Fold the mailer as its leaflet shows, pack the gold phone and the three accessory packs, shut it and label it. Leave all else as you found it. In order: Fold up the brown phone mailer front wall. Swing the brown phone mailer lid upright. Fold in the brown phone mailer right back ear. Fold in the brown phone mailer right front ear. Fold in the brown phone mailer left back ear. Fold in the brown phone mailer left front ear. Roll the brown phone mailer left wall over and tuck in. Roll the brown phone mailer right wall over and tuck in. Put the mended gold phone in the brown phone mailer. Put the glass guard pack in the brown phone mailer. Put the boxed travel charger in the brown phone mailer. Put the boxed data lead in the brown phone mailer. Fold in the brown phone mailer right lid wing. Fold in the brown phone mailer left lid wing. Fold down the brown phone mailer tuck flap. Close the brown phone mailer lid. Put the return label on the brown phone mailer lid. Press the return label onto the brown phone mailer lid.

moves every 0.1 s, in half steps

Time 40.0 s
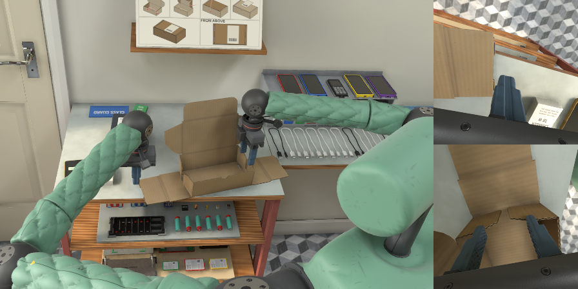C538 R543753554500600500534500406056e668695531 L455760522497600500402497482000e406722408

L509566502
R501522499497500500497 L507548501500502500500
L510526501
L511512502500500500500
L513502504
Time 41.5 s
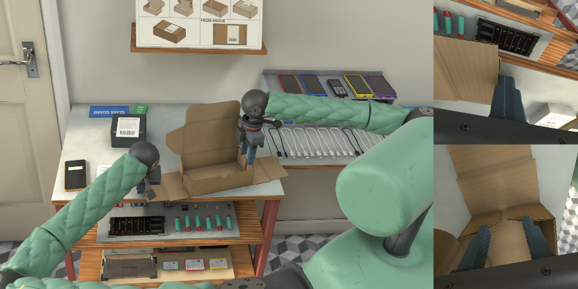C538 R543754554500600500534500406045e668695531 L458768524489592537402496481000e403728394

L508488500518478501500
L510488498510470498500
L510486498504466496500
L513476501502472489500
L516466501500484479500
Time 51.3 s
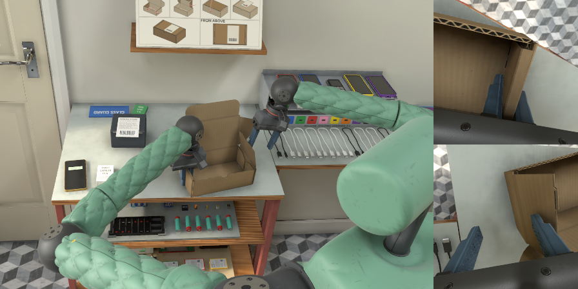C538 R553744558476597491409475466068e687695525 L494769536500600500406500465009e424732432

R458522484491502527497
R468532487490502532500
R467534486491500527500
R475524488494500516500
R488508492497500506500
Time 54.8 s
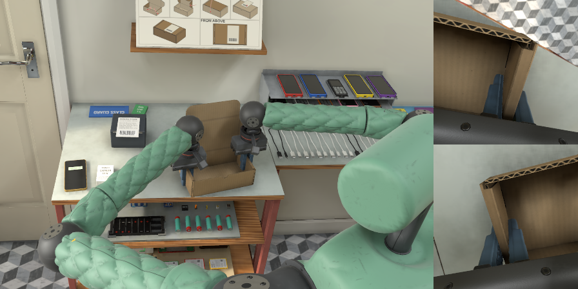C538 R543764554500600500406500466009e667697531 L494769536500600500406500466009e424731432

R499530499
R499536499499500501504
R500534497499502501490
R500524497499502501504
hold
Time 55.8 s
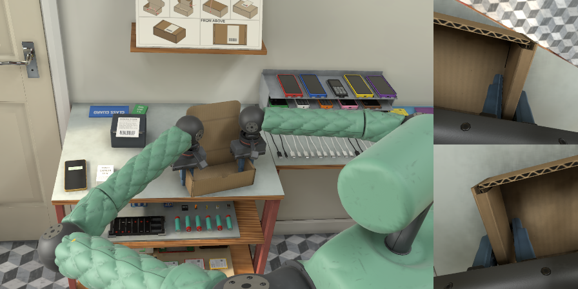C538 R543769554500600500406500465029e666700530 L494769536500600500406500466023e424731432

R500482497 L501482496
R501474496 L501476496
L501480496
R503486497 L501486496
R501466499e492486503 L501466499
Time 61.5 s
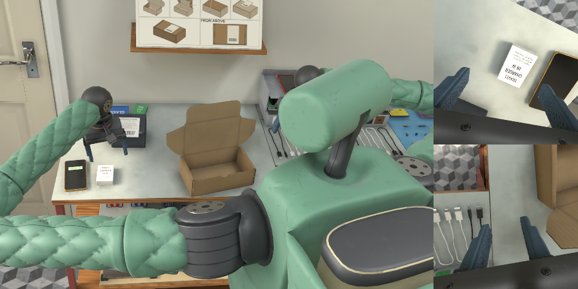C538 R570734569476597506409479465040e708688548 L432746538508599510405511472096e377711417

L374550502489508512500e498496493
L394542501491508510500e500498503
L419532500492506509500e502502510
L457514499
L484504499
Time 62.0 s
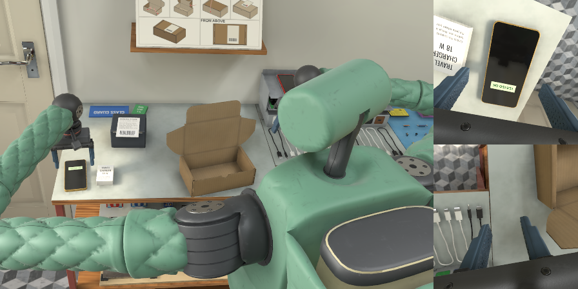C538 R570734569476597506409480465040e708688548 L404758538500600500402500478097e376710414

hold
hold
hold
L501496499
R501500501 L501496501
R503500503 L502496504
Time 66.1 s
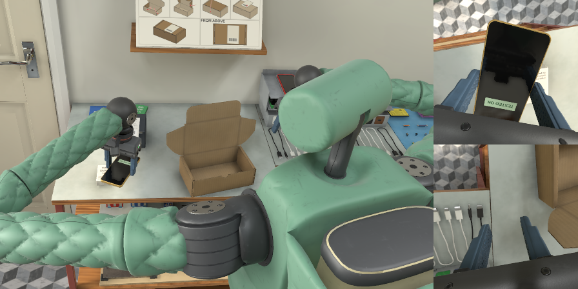C538 R570735570476597506409479465040e708688548 L446749525495600502405495532070e377711421

L637476471500546497500
L638480479501548496500e524522584
L640486495504552496500e532524599
L638490512506554497500e539526611
L639492529508554500500
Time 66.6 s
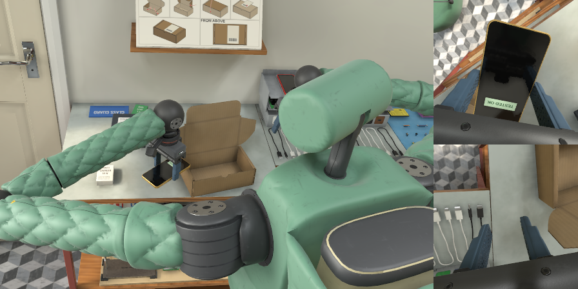C538 R570735569476597506409479465040e708688548 L478746523498600505426495567070e384716442

L632492542509552502500
L629496552507546504500
L622496559506540505500
L618500564502536507500
L605510560499530507500e586502616
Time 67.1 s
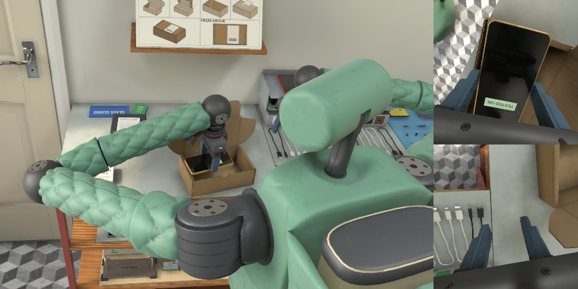C538 R570735570476597506409479465040e708688548 L514746539497599510461489591070e403721477

L566544543494518503500e546482569
L522578523491508498500e514498518
L495586509490502493500e502526489
L492578503490500493500
L493556502493498496500
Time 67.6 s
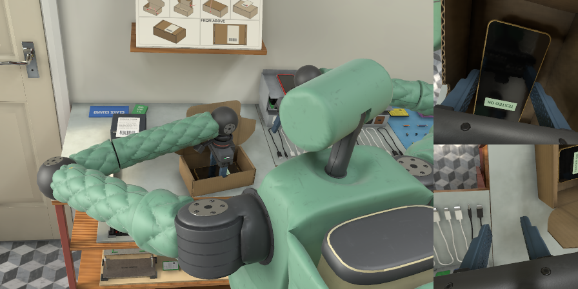C538 R570735569476597506409480465040e708688548 L519765545499600502466498594070e410723484

L497534500
L500514497
L500502497500500500510
L499496499500500500509
hold
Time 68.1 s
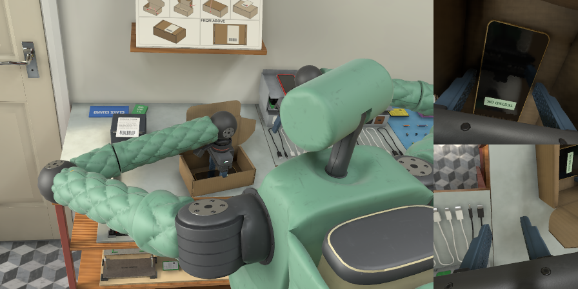C538 R570735570476597506409479465040e708688548 L519768545499600501466499594079e410726483

hold
L498498496
hold
L500498497
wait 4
L497498497
hold
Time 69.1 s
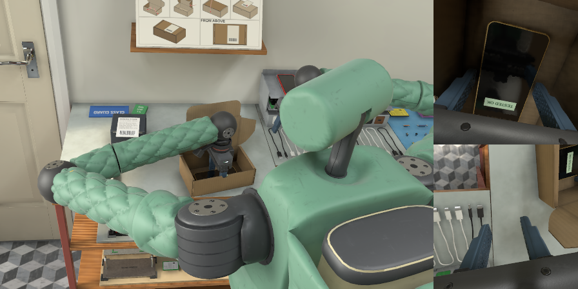C538 R570735570476597506409479465040e708688548 L519769545499600501466499594079e410726483

hold
hold
L500462494504500501500
L497424492509500502500
L489394482513500504500
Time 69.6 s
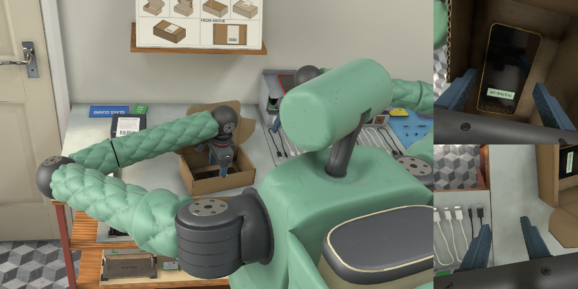C538 R570735570476597506409479465040e708688548 L519759544498600505466494594079e409723483

L474390469513498504500
L432418450509496502500
L392456437500494500503e417464401
L361474436494494497500
L356476450496494496505
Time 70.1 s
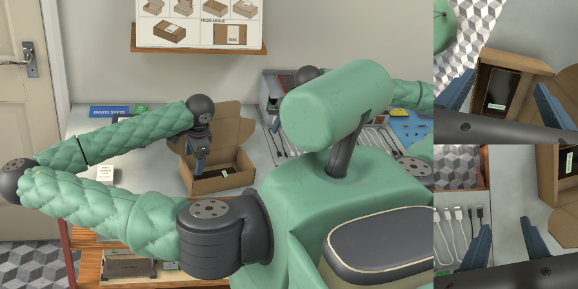C538 R570735569476597506409479465040e708688548 L495743531498600509462491592084e393711465

L355476482496494496500
L359474515
L375478557497500497500
L388482588497504497503
L407490605497508497500e508490526
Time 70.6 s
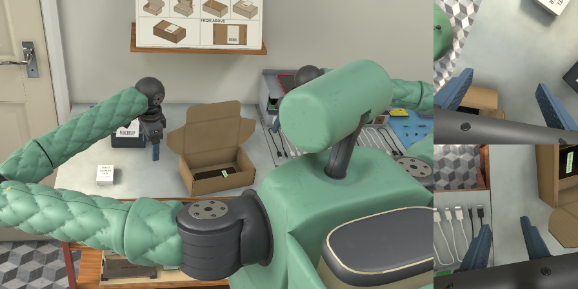C538 R570735569476597506409479465040e708688548 L465739540501600506461495592087e382705444

L415492617500510497500e515494543
L418498623501514496500e523498558
L417502627500516494504e527500568
L418508626500520494500
L416514626500522494500
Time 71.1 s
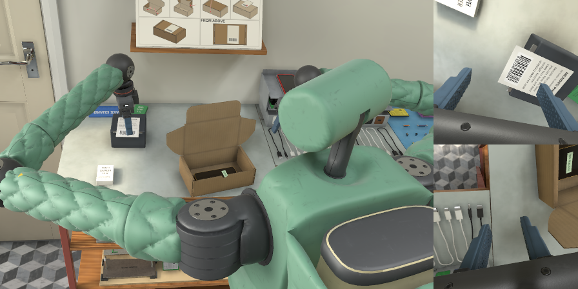C538 R570735569476597506409479465040e708688548 L440739575508600503475499597091e386703455

L414522625501522496500
L413528623500522497503
L420534621500520500500e560498600
L431540621500516503500e572494608
L447548627502508507500e590498622
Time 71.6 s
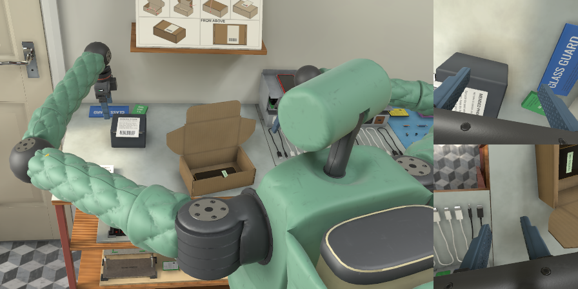C538 R570735570476597506409480465040e708688548 L419748607510599500492501600094e398703477

L465554628502502513500e607500629
R500498497 L487550612504496517500e608500619
L500538592504494517500e604498602
L505520554
L504504517503498506500
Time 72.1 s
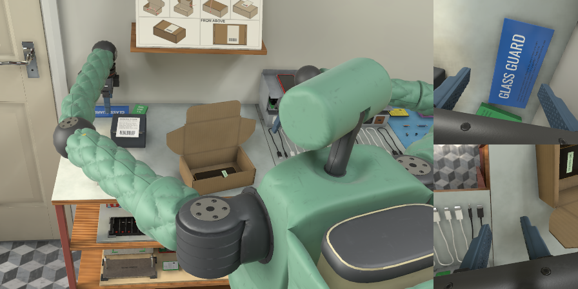C538 R570735570476597506409479465040e708688548 L416758629501600501489499599094e419702500

hold
hold
hold
hold
L504500498
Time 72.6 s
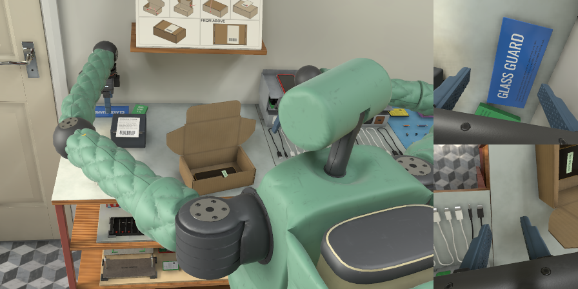C538 R570735570476597506409479465040e708688548 L416758630500600502489498599094e419702500

L504500498
hold
hold
hold
hold
L495522506500498500500
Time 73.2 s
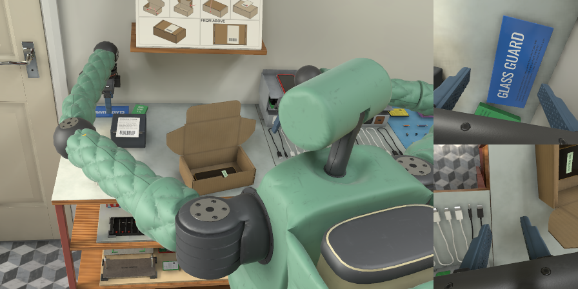C538 R570735569476597506409479465040e708688548 L416759630500600503489497599094e419702500

L491546513
L492554512500498500500
L496538504
L497520497
L500504494501500501475
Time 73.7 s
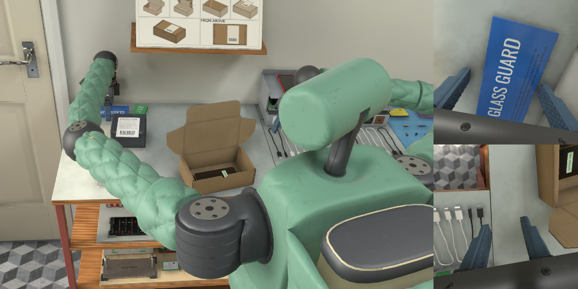C538 R570735570476597506409479465040e708688548 L415769632500600502487498599094e424707503

hold
hold
hold
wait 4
L500496497
L500490497
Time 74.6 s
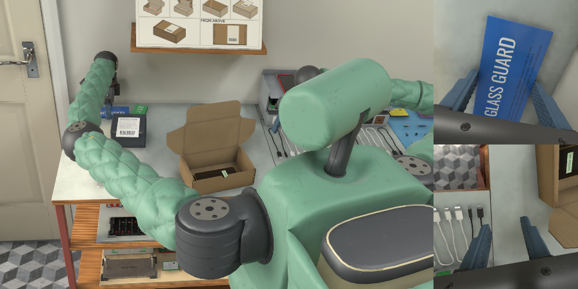C538 R570735569476597506409479465040e708688548 L415769632499600503487497599072e423707503

L500480497
L500464497
L500454494
L500464494
hold
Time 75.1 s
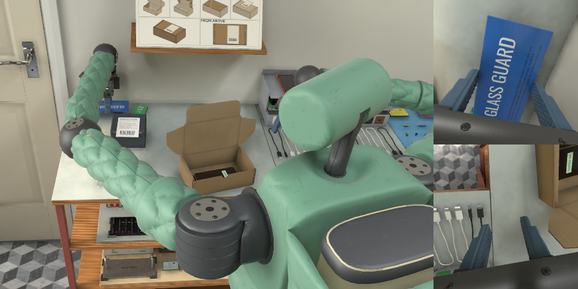C538 R570735569476597506409479465040e708688548 L415762632499600503487497599072e422704503

L499496499
hold
L500496497
hold
hold
L497496494
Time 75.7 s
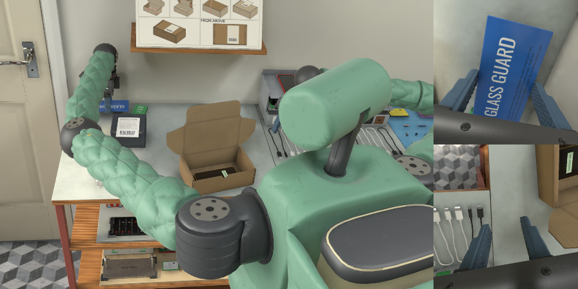C538 R570735569476597506409479465040e708688548 L415762632499600503487497599072e422704503

L495494493
hold
hold
hold
L505472467504506490500e479498484
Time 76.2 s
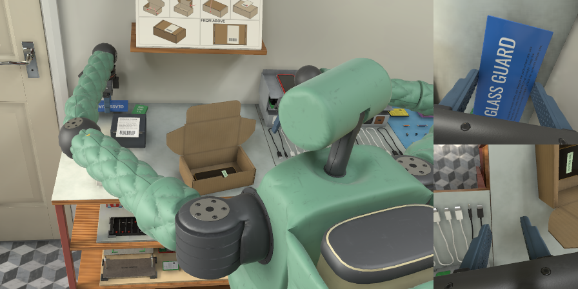C538 R570735569476597506409479465040e708688548 L414761632499600503487497599072e422704502

L510446436508512480500
L507424406509516473500
L517422394507520471500
L521428387507518474500e430512410
L527440384506516478500e436510407
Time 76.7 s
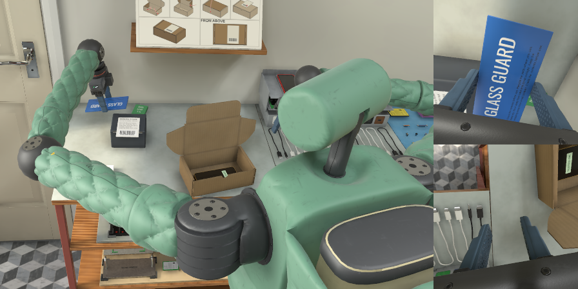C538 R570735569476597506409479465040e708688548 L418745610519598508500491600072e400705478

L531456382502514486500
L534468377501512493500
L540478372501508499500
L544484368503504503500e456504403
L549490369503502506500e461498406
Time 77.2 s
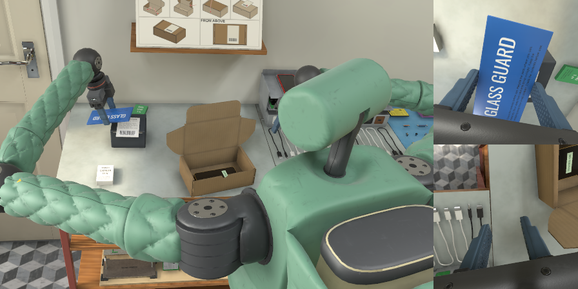C538 R570735569476597506409479465040e708688548 L427738579524597510508488599072e385706451

L553494370503498508500e467498408
L563496371505496510500e473498414
L569496379505496510500e478498423
L578500384505494510500e484500437
L588500391505490510500e491498457
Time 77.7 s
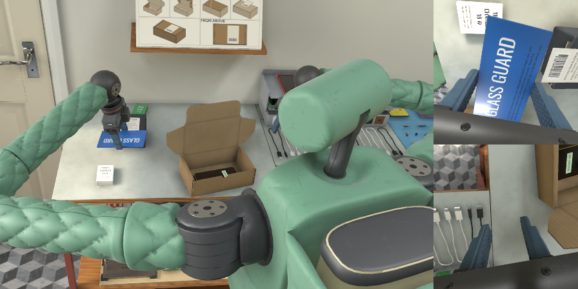C538 R570735569476597506409479465040e708688548 L443737547515598515505484599072e377704427

L602500406505486510500
L615502421505484510500
L629504444502482507500
L636508466499480507500
L637510492497478506500
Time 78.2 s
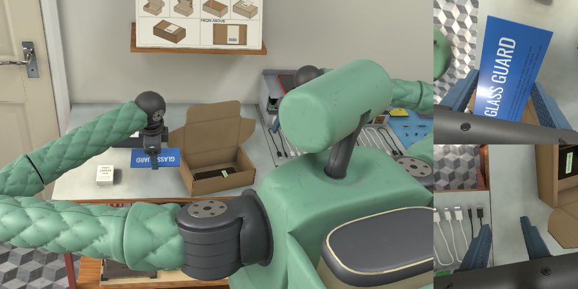C538 R570735569476597506409480465040e708688548 L473739529504598520492481598072e380707435

L638512512496478504500e560534651
L634514527494478503500
L634514537493478502500
L627516542492480500500e592518646
L614524544492480500500e584488628
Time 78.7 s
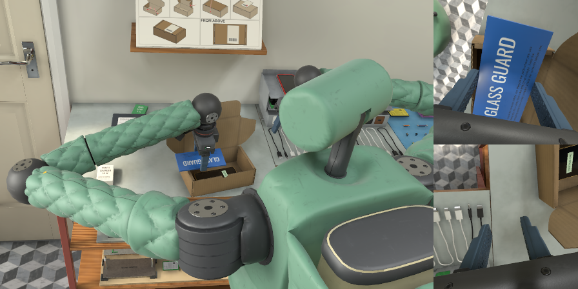C538 R570735570476597506409479465040e708688548 L507743537498599514473486595072e399715473

L581550538490486499500e564502585
L541574526487492496500e540534536
L509584514487496494500e516548501
L496574507491498495500e508542491
L494554503493500496500
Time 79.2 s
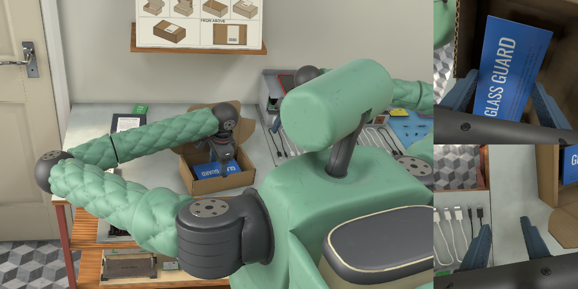C538 R570735569476597506409479465040e707688548 L519761544499600503465497594072e408720484

L497534500
L500514500
L500504497500500500511
hold
hold
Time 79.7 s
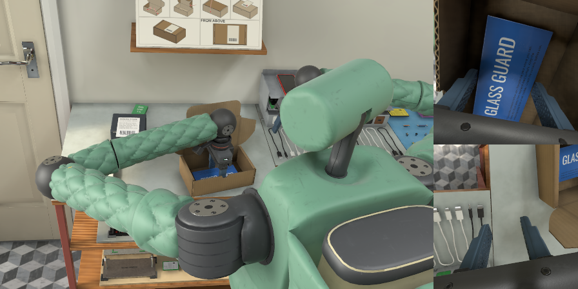C538 R570735570476597506409479465040e708688548 L519766544500600501466499594084e409723483

L499496499
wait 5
L499498499
hold
hold
hold
L500466497504500501500
